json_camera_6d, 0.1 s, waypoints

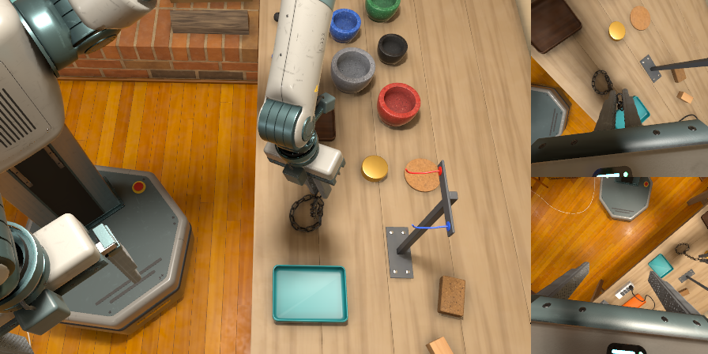R -214 150 557, -2 42 91, 79 -55 27, 128. L 107 23 953, 29 41 87, 84 33 -44, 14. Camera 1862, 1 -42 -91
{"right": {"position": [-0.214, 0.150, 0.557], "rotation": [-0.610, -0.725, 0.320, 0.792, -0.549, 0.266], "gripper": 0.128}, "left": {"position": [0.107, 0.023, 0.953], "rotation": [0.463, -0.852, 0.244, 0.837, 0.329, -0.438], "gripper": 0.014}}

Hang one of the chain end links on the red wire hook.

{"right": {"position": [-0.214, 0.150, 0.557], "rotation": [-0.610, -0.725, 0.321, 0.793, -0.549, 0.266], "gripper": 0.128}, "left": {"position": [0.140, 0.003, 0.897], "rotation": [0.701, -0.714, -0.004, 0.588, 0.581, -0.563], "gripper": 0.000}}
